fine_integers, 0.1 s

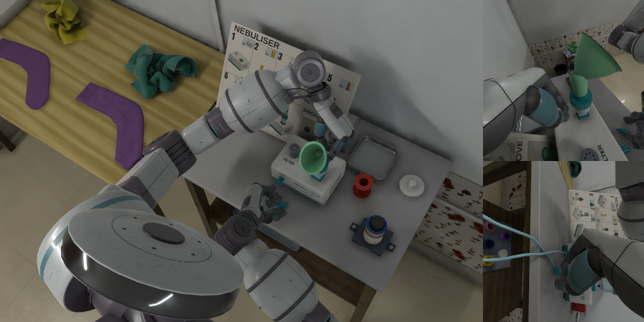R 494 183 811, 63 -31 -71, 50 86 7, 12, tips 22 34 153, 23 80 154, 8 55 93. L 667 165 914, -33 -10 -94, -24 97 -1, 0, tips 21 -48 153, 26 -65 155, 9 -54 86. Base. Camera 102 -289 2220, 26 41 -88, 74 -66 -9
49352,18310,81098,6504,22781,-1751,1242,2241,3426,15335,2339,7961,15449,841,5455,9306,66705,16542,91423,3408,-27715,807,0,2062,-4843,15257,2583,-6493,15494,907,-5426,8559,0,0,0

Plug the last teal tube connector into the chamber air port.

49727,18626,83287,6305,22828,-1664,1295,2111,3445,15337,2288,8088,15463,834,5449,9310,66715,16558,91425,3410,-27715,803,0,2128,-5067,15193,2622,-6276,15498,905,-5426,8546,3,2,-2
